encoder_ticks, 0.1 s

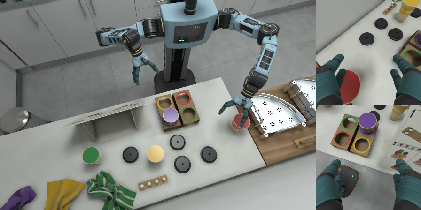R joints 153 98 -115 134 104 -93 107, 374 -305 224, 45 21 -87, 43 -91 0, 112, tips 19 -66 131, 19 66 131, -19 66 131, -19 -66 131. L joints 110 33 -107 73 -68 49 -96, 669 97 176, 48 -44 -76, -68 -74 0, 103, tips 19 60 131, 19 -60 131, -19 -60 131, -19 59 131. Torso joints 624. Base. Camera 945 -323 1087, -41 5 -91, 16 99 -2
3789,3160,745,3574,3231,986,3263,112,19,-66,131,19,66,131,-19,66,131,-19,-66,131,3296,2419,836,2878,1269,2605,952,103,19,60,131,19,-60,131,-19,-60,131,-19,59,131,624,0,0,2048

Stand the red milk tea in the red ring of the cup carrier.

3790,3159,745,3572,3232,985,3263,112,19,-66,131,19,66,131,-19,66,131,-19,-66,131,3263,2465,856,2807,1316,2645,816,104,19,60,131,19,-60,131,-19,-60,132,-19,59,131,624,0,0,2048
